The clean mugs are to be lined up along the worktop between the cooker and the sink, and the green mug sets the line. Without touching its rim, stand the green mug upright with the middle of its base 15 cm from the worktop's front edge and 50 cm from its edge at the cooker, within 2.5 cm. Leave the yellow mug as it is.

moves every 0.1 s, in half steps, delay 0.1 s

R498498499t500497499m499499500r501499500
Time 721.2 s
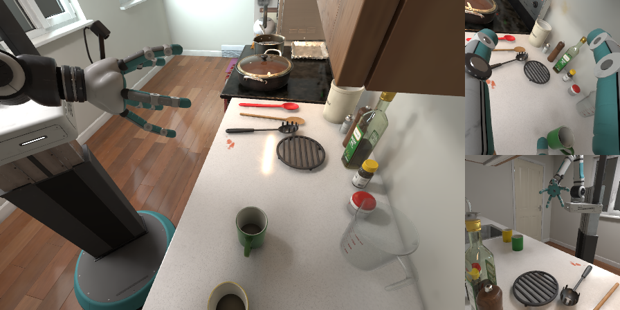C546 R464555355580538545531539413158t500410647i585472647m553573647r447573647l415472647e350454347

Rt500483490m497496501r503496501
Rt500475484m497496501r503496501
Rt500476483m497495501r503495501
Rt500486488m497495500r503495500
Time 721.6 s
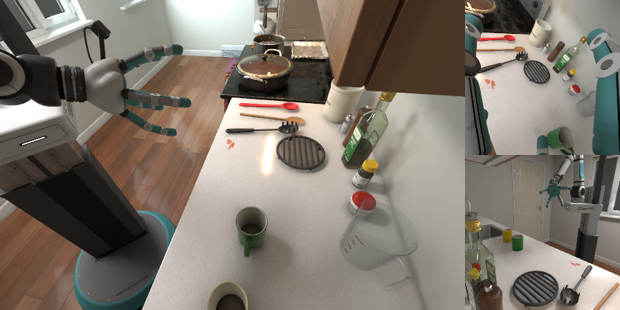C546 R464555355580538545531539413158t500391636i585472647m550569647r450569647l415472647e350454346

Rt500494494m497495500r503495500
Rm496495500r504495500
Rm496495500r504495500
Rm496494500r504494500
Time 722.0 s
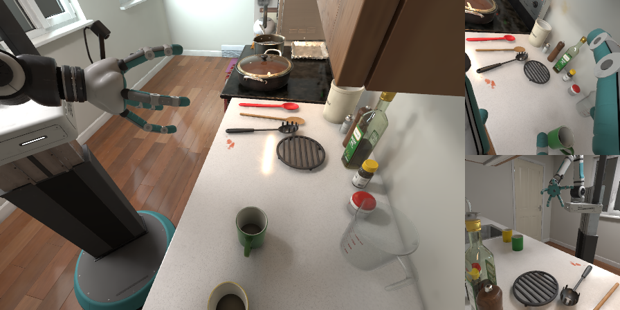C546 R464555355580538545530539413158t500382627i585472647m546563648r454563648l415472647e350454347

Rm496494500r504494500
Rm496494499r504494499
Rm496495499r504495499
Rm497496499r503496499
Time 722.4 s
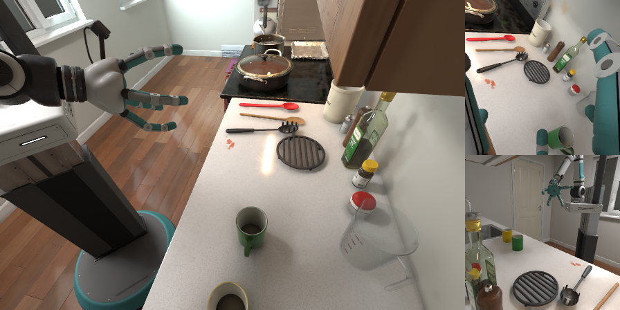C546 R464555355580538545530539413155t500382627i585472647m541556647r459556647l415472647e350454347

hold
hold
R496498500
R494496499
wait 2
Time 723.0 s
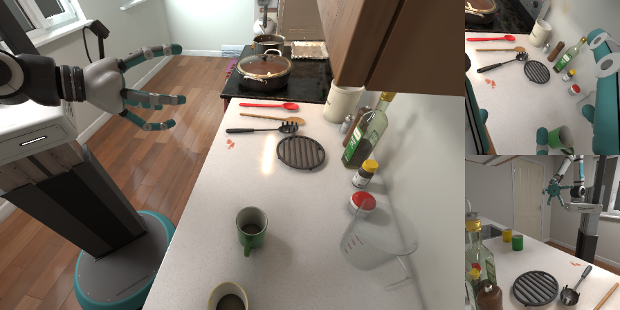C546 R464555355580538545531539413150t500382627i585472647m539553647r461553647l415472647e349454347

hold
hold
R497500501
R498504499501502503500
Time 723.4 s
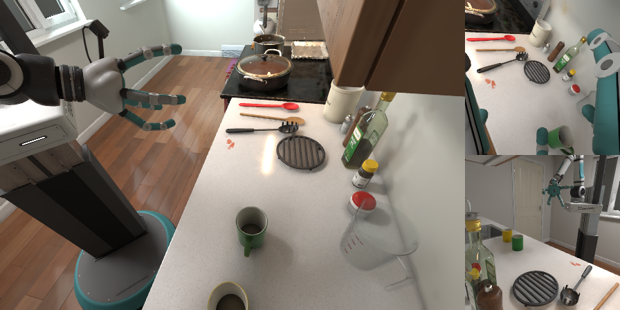C546 R464555355580538545531539413150t500382627i585472647m539553647r461553647l415472647e349454347

R501508498504504506500
R504510497506504510500
R506514496507506513500
R507520495506508514500
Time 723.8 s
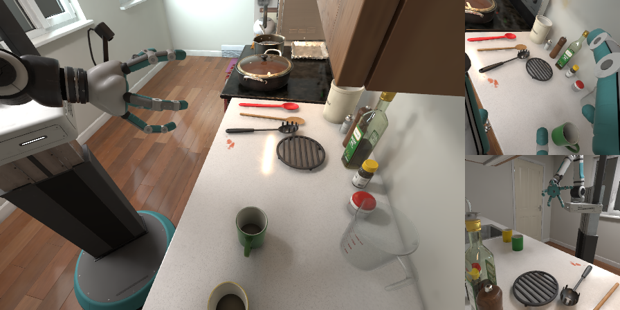C546 R465557355579541544526544414150t500382627i585472647m539553647r461553647l415472647e350454346

R509524496507510517500
R510526494511514519500
R511530492512516522500
R513532488511518523500
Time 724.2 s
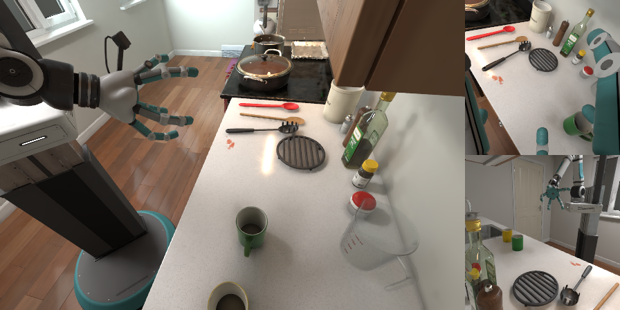C546 R467564354577549541511552415150t500382627i585472647m539553647r461553647l415472647e354455346

R514536489512520524500
R514538489512524526500
R514540485512526526500
R514540485512528526500
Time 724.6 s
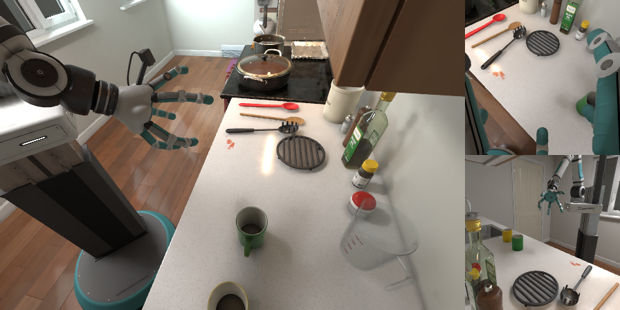C546 R471573351572561533486559421150t500382627i585472647m539553647r461553647l415472647e360457345

R515542483512532526500
R516540481511536523500
R516540481509538522500
R517542480509538522500
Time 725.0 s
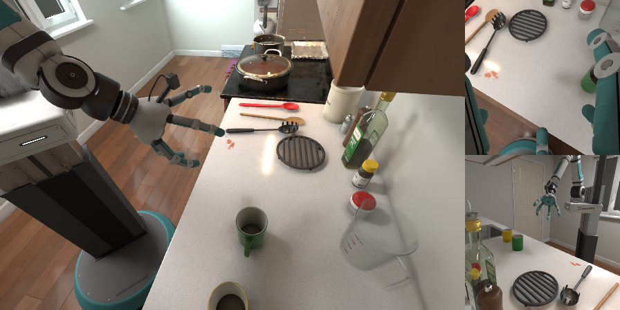C546 R475583347566572521456561434150t500382627i585472647m539553647r461553647l415472647e368459345

R518540478508540520500
R518536478507544517500
R518534478506546514500
R516532477504546509500
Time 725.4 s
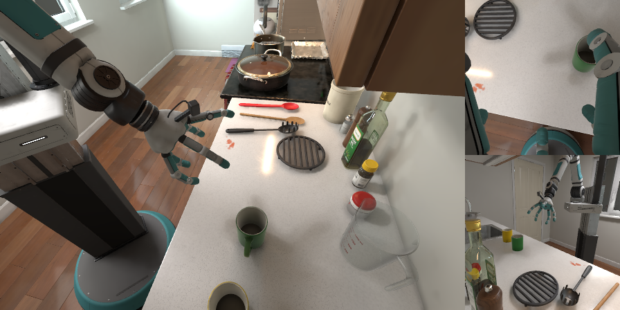C546 R480592341559580506429555456150t500382627i585472647m539553647r461553647l415472647e376463345

R516530477504546506500
R518526478503546504500
R520524479502546501500
R519520480499546497500
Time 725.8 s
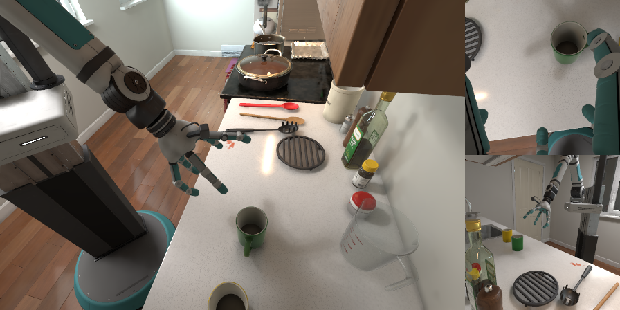C546 R484600336554584488416552486150t500382627i585472647m539553647r461553647l415472647e384468347

R518516482500544496500
R516514481499542493500
R515512483498540490500
R516510486500538487500
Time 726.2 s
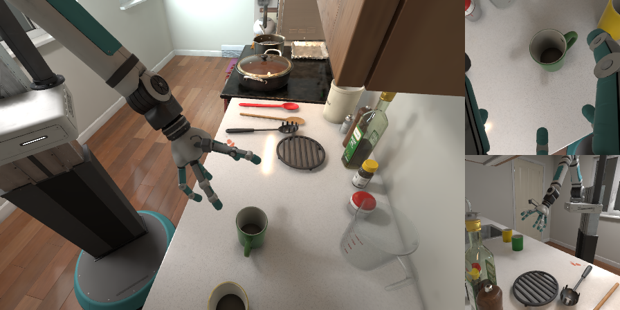C546 R488604331550582471418555514150t500382627i586472647m539553647r461553647l415472647e391473350

R515508488498536486500
R514506489498534486500
R513502491499530484500
R513500493497528483500
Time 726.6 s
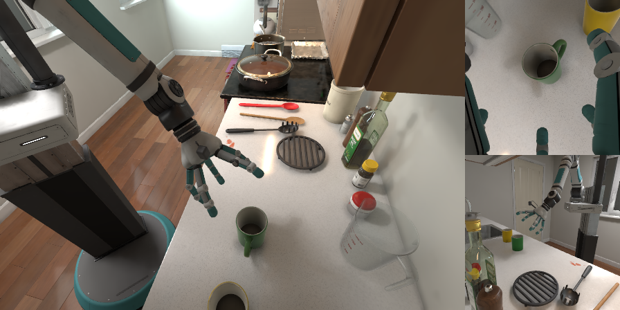C546 R493606328548576457431564535150t500382627i586472647m539553647r461553647l415472647e397478352

R510500494496524485500
R509500496498522486500
R506500496500518487500
R505498498500516487500
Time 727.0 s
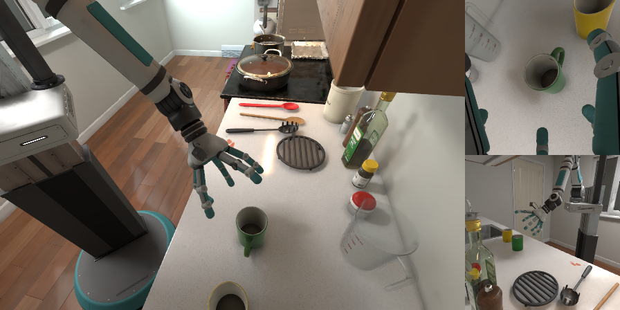C546 R495606326548570447447571546150t500382627i585472647m539553647r461553647l415472647e401482355

R504498497499514488500
R503498499497510492500
R503496499499506493500
R500496500500504496500
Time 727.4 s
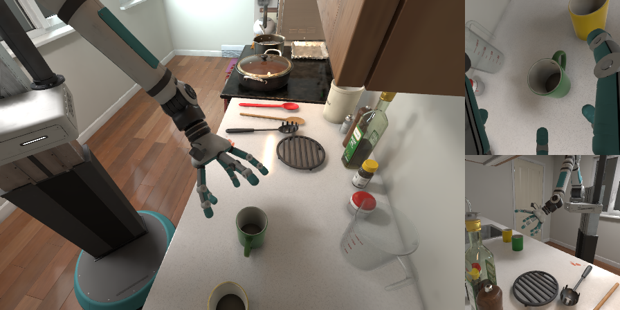C546 R497606325548566442457575550150t500382627i585472647m539553647r461553647l415472647e403485356

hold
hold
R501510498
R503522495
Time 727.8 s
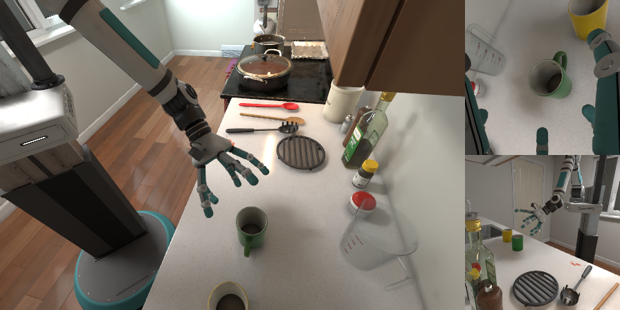C546 R497606325548565442458576550150t500382627i585472647m539553647r461553647l415472647e403485357

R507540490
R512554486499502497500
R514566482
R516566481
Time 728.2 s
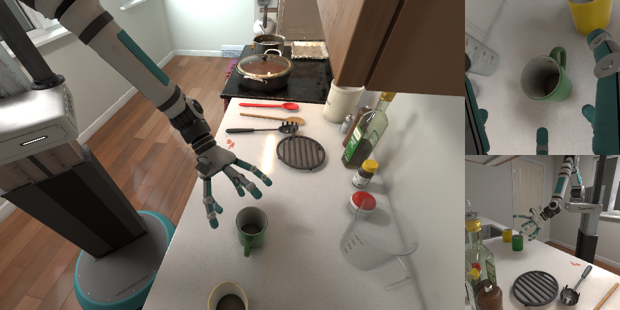C546 R500617323548565441459576550150t500382627i585472647m539553647r461553647l415472647e408492356

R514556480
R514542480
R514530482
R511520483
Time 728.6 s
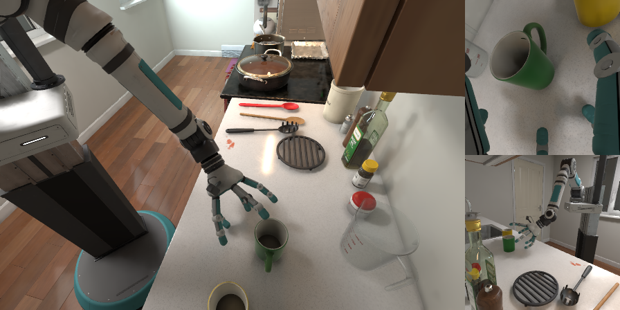C546 R504629318548565441459576550150t500382627i585472647m539553647r461553647l415472647e415503354

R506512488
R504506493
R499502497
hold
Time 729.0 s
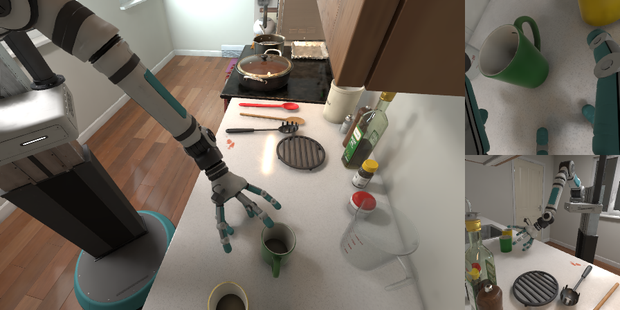C546 R506632316548565441459576550150t500382627i585472647m539553647r461553647l415472647e417507352

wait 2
R504496496
R514494489
R527494482
R535494475498500499500
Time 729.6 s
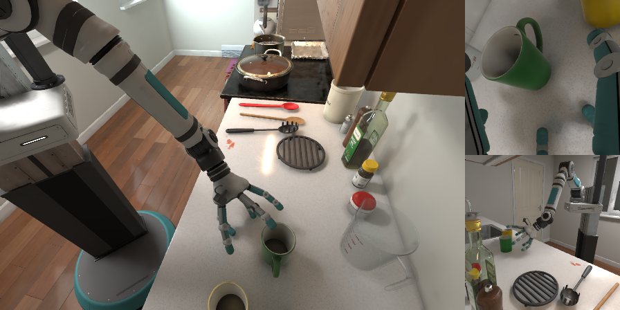C546 R508631315548565441459576550150t500382627i585472647m539553647r461553647l415472647e417508351

R539494471
R539494471498498499500
R531498473
R522500478
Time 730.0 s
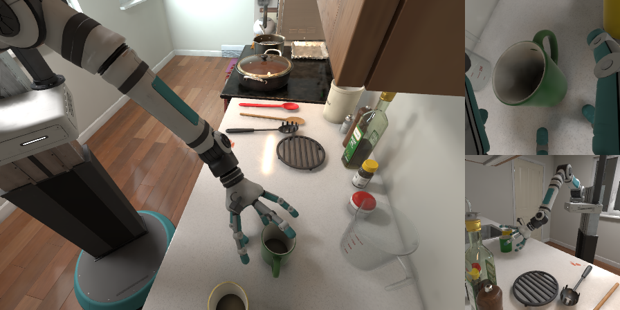C546 R517631308548564440459577549150t500382627i585472647m539553647r461553647l415472647e419513348

R513502484
R505500489
hold
hold
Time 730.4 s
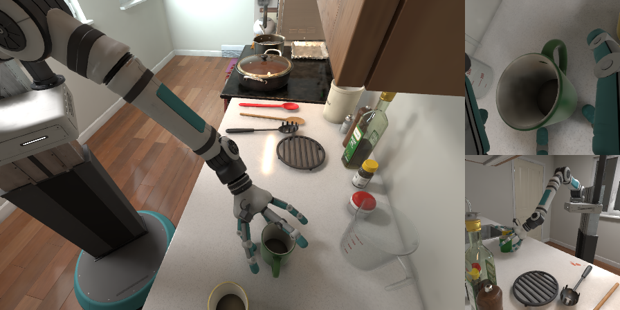C546 R521631304549564440459577549150t500382627i585472647m539553647r461553647l415472647e420517346

R497498501
hold
Ri499500499m494492500r506492500l501501499
Ri487504504m490487500r509488500l513504504
Ri481506505l519506505
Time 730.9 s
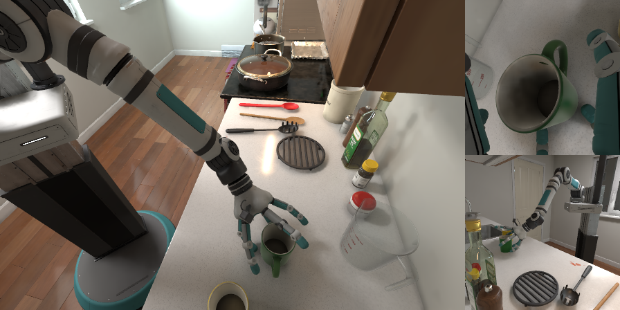C546 R521632304549564440459577549145t500382627i584472647m536550647r464550647l416473647e420517346

Ri481506505l519506505
Ri482506503m497496500r502498500l518506503
R497496501i484505502m496494499l516505502
Ri486505502m495492499r501499500l514505502
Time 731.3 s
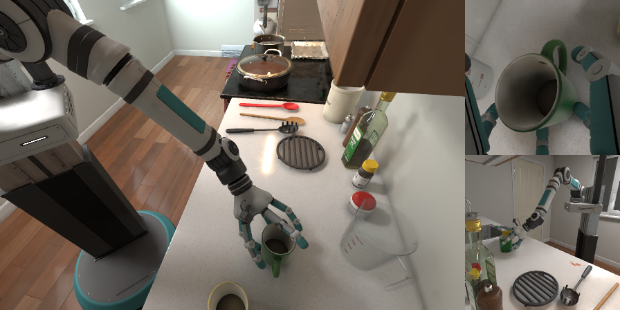C546 R521632304549564440459577549132t500382627i563479652m530541647r469542647l437480652e420517346

Ri487504502m494492499l513504502
Ri487504501l513504501
Ri487504500m497497499l514504500
Ri486505500m500501500l514505500
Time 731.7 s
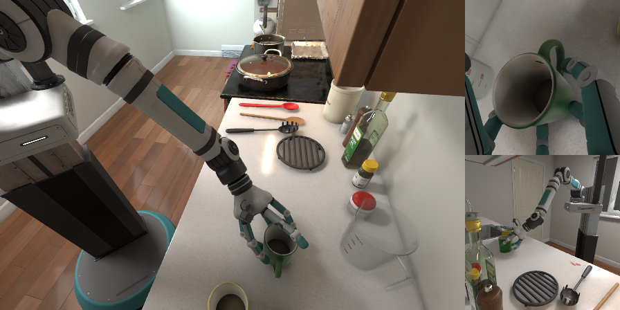C546 R521632304549564440459577549126t500382627i547484654m526536646r470541647l452484654e420517346

Ri487505499m503505500l514505499
Ri487505499m504508500l514505499
R496498500i485504498m506509500
R494492504m502502500l514503498
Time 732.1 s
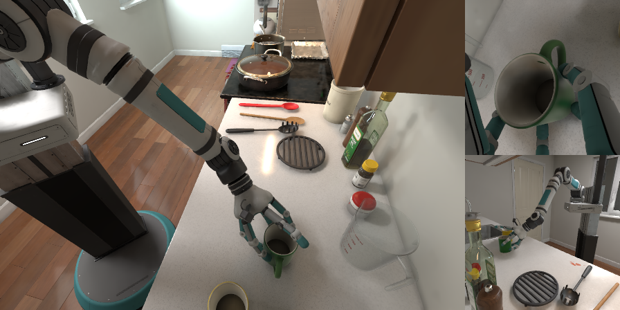C546 R521631304549564440459577549130t500382627i542488655m529541646r470541647l454487655e420517346

R493486510m499498500l514502498
R492472521i486502498m498496500
R489460530
R483456547
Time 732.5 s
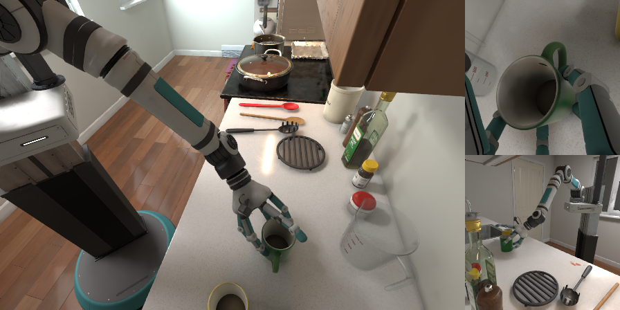C546 R520628307549564441459577549131t500382627i542490655m530541646r470541647l454488655e419514347

R477462562
R475476577
R471488588
R470494595
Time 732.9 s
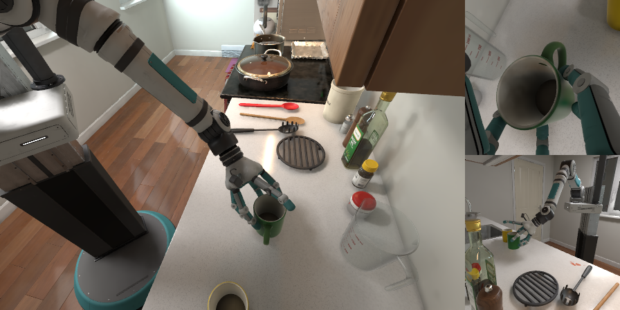C546 R516622322549564441459577549130t500382627i542490655m529540646r470541647l454488655e416506354

R469496596
R469496596
R469496596
R469498596
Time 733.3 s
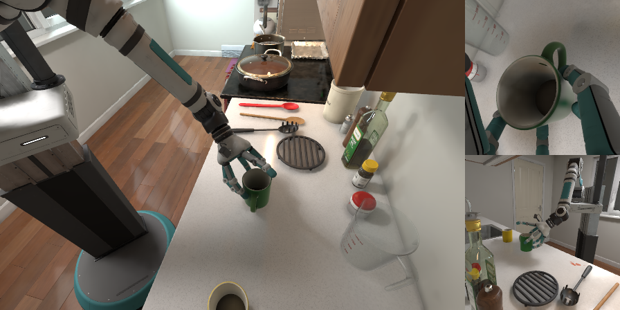C546 R509621344549564440459577549130t500382627i542490655m529540646r470541647l454488655e414504366

R470498595
R472504587
R475512577
R480518562
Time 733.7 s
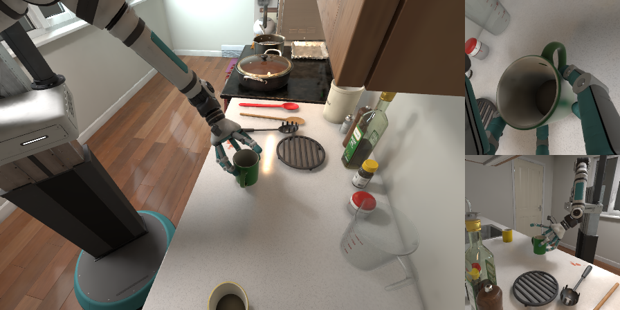C546 R503623364549564440459577549130t500382627i542490655m529540646r470541647l454488655e411504377

R485518546
R490514529
R493510514
R496504504
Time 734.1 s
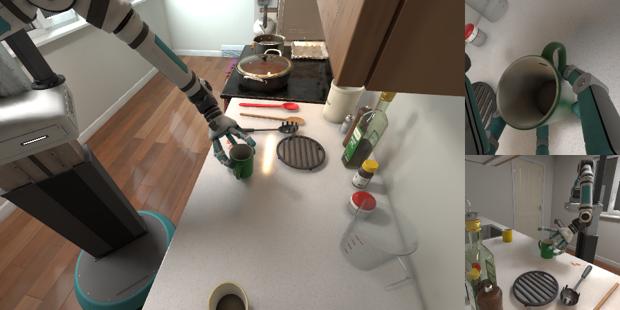C546 R501627373549564440459577549130t500382627i542490655m529540646r470541647l454488655e410508384

hold
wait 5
R499496497
hold
hold
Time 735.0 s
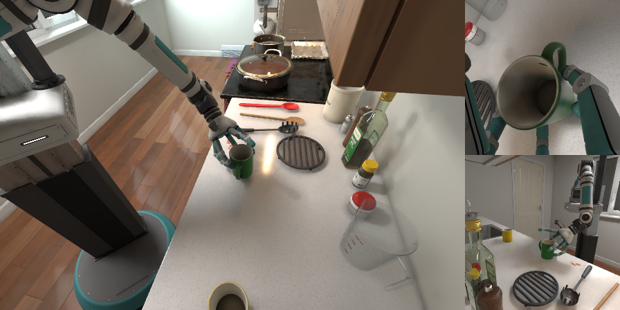C546 R501628373549564440459577549130t500382627i542490655m529540646r470541647l454488655e410508384

hold
R497500501
R497504501
R497510501
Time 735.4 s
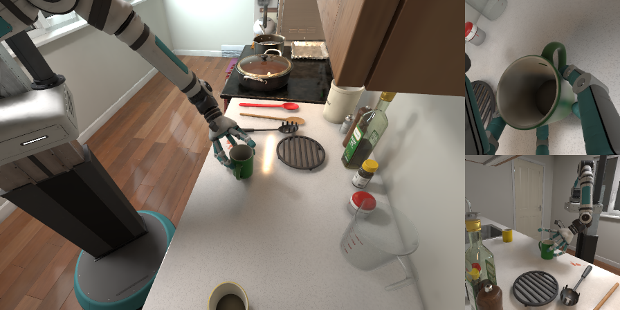C546 R501628373549564440459577549130t500382627i542490655m529540646r470541647l454488655e410509384

R497512501
R498510499
R498506499499500497500
hold
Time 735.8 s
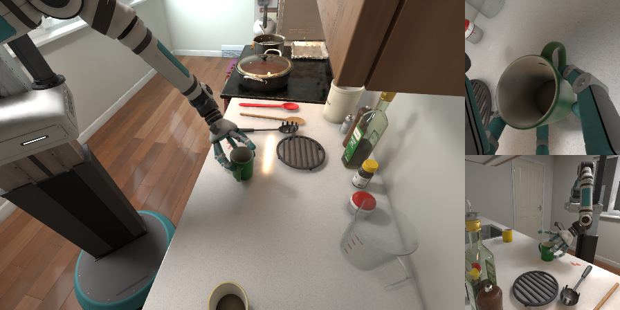C546 R501631374549564440459577549130t500382627i542489655m529540646r470541647l454488655e411511385

hold
hold
Ri520494500m509513500r489515500l481494499
R496500498r489516500l480493499
Ri520493500m508511500r489516499l481492499
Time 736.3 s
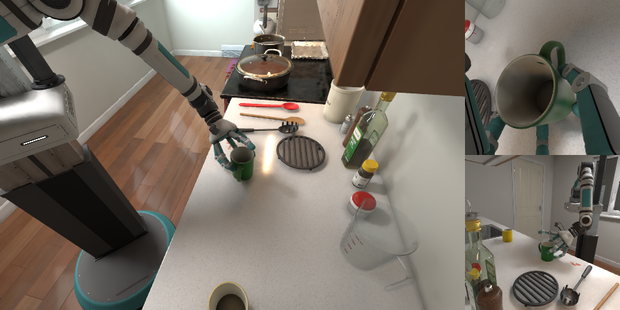C546 R501631374549563440460578549133t500382627i543488655m531542647r468543647l452487655e411511385

R498500499i520492497r497505499l481492496
Ri516493496r501499499l482492495
Rr502496500
Ri510496496r502497500l487495495
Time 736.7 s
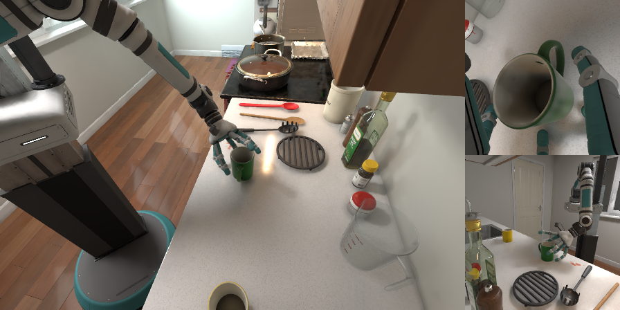C546 R501632374549563440460578549152t500382627i569478654m538553647r460556646l427477652e411512385

Ri511496495
Ri511496495
hold
hold
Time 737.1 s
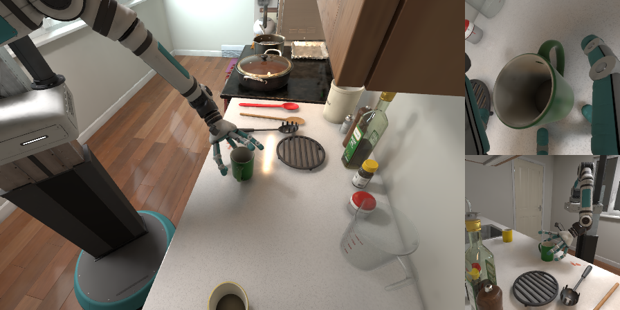C546 R501632374549563440460578549150t500382627i581474649m538553647r461554646l415473647e411512385

R494492504
R489484508502500501500
R482474518i501500500
R478462527
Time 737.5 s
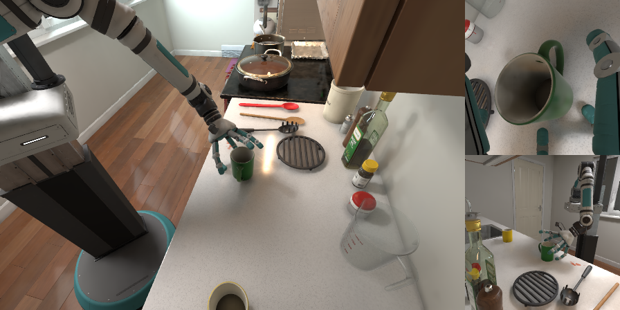C546 R500630374549564440460577549150t500382627i585472647m538553647r461553646l414472647e411510385

R472446533499500502500
R469432536
R466422537
R466418537
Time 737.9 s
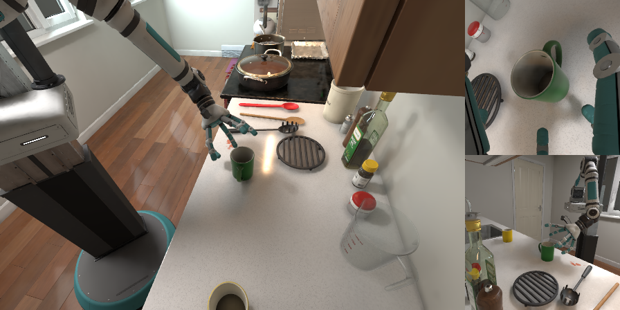C546 R494619382549564441459577549150t500382627i586472647m538553647r461553646l414472647e405501388

R469422534
R474432529
R481452520
R487470512
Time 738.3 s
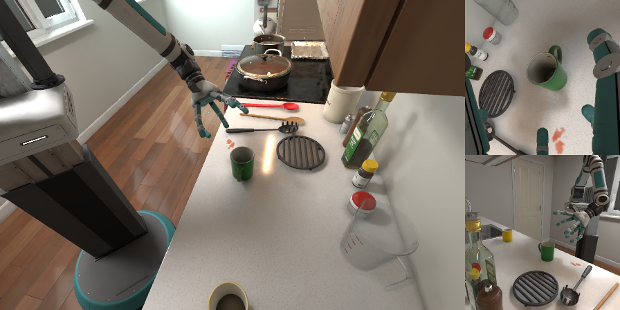C546 R487602389549564441459577549150t500382627i586472647m538553647r461553646l414472647e396489389

R496484504
R498494499
hold
hold
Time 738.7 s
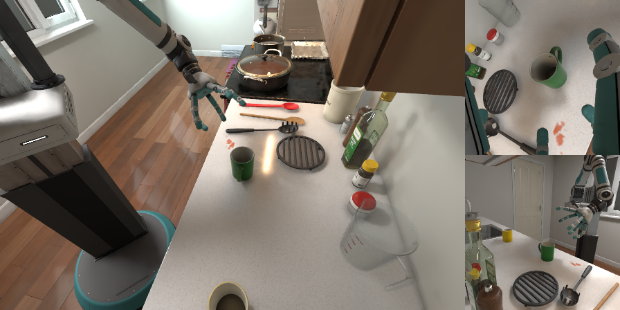C546 R486598391549564440459577549150t500382627i586472647m538553647r461553646l414472647e394487389

hold
hold
hold
hold
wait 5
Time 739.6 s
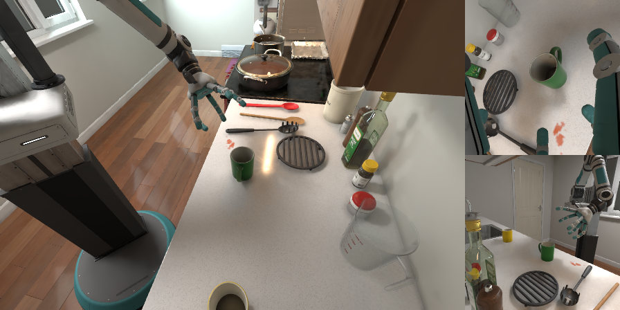C546 R486598391549564440459577549150t500382627i586472647m538553647r461553646l414472647e394487389

hold
hold
hold
hold
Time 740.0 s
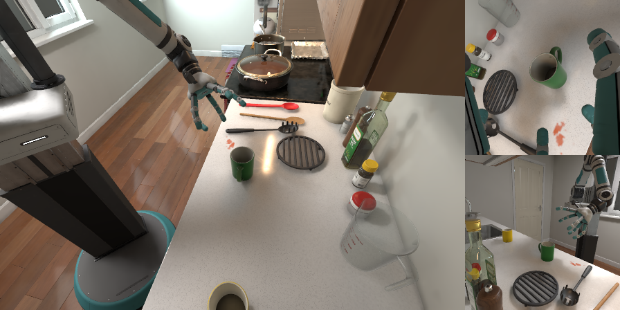C546 R486598391549564440459577549150t500382627i586472647m538553647r461553646l414472647e394487389

done
